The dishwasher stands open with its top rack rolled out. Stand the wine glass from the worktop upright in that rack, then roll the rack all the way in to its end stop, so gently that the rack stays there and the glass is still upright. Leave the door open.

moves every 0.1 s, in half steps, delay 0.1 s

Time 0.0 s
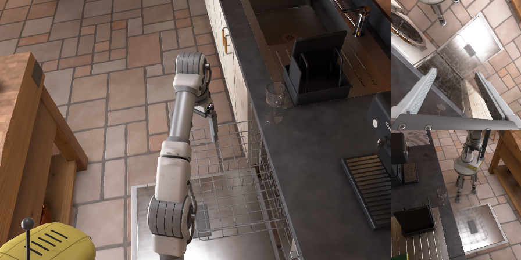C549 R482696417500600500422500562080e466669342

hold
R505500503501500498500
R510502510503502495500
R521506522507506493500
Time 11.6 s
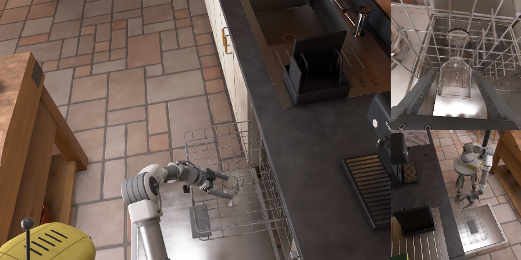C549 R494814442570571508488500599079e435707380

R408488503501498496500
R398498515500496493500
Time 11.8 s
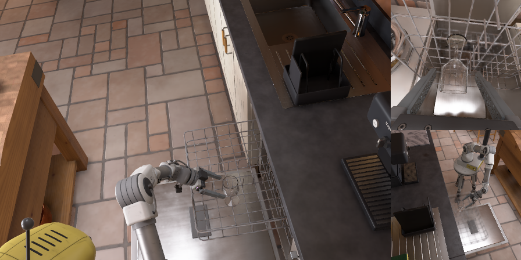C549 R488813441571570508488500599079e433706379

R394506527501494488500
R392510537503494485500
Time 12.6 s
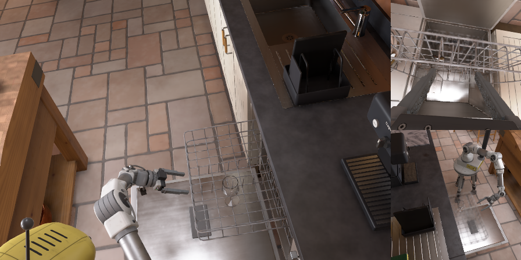C549 R450820453580558516480500598079e411728378

R482522502
R493512500
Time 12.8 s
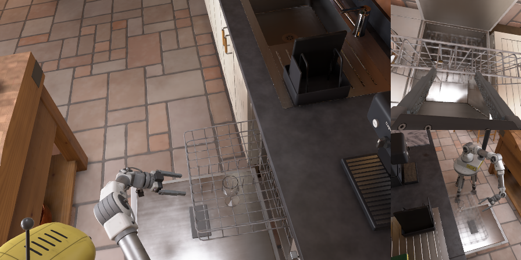C549 R448823453580557517479500598079e410731378

R497504501500500500500
R500502500
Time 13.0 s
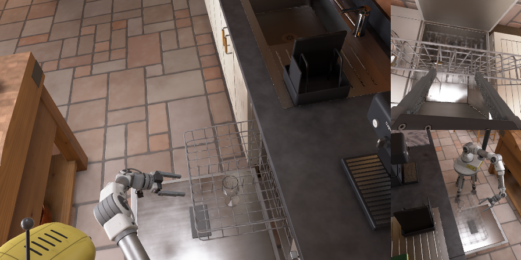C549 R448823453580557517479500598079e410731378

hold
hold
R503502499500500500460
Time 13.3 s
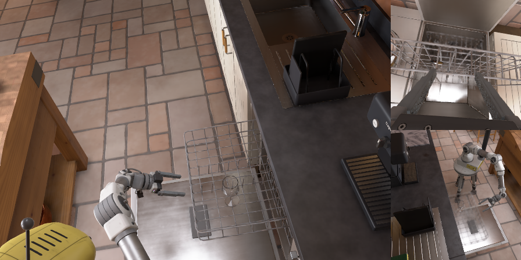C549 R448823453580557517480500598079e410731378

R504502501500500500460
R509504501500500500460
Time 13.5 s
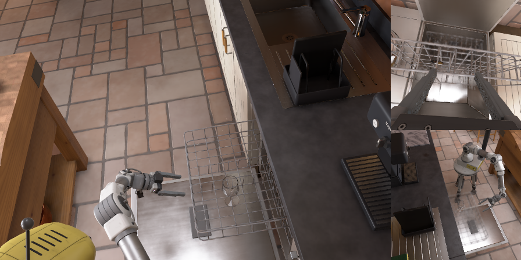C549 R448824453580557517479500598064e410732379

R512508501500500500460
R516510501500500500460
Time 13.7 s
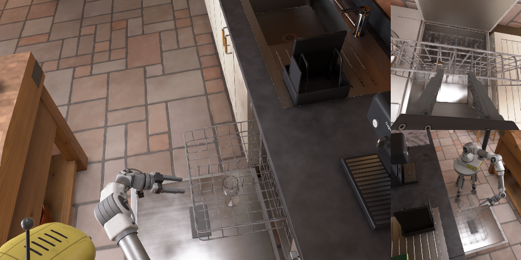C549 R449824453580557517479500598035e410732379

R519510501500500500472e513502509
R521506502
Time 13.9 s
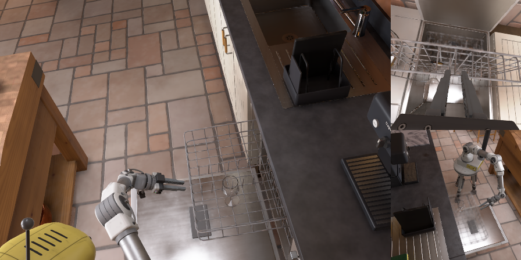C549 R450825453580557517479500598013e410732379

R522504503
R525502503
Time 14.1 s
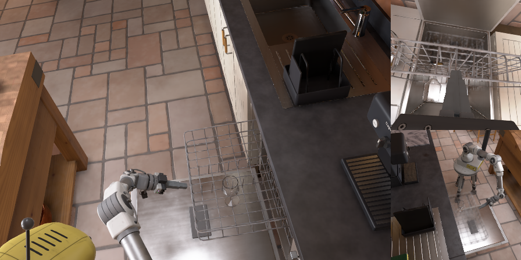C549 R452826453580557517480500598000e412732380

R529502503
R535500502
